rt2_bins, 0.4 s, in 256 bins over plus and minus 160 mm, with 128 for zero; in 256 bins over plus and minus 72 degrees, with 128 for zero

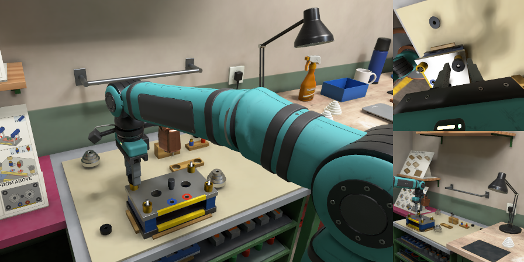R 548 -73 123, -1 0 -100, 95 -32 -1, 40. Camera 8 333 601, 56 -69 -45, -77 -64 4

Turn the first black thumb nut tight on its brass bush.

0 128 128 128 128 128 211 163
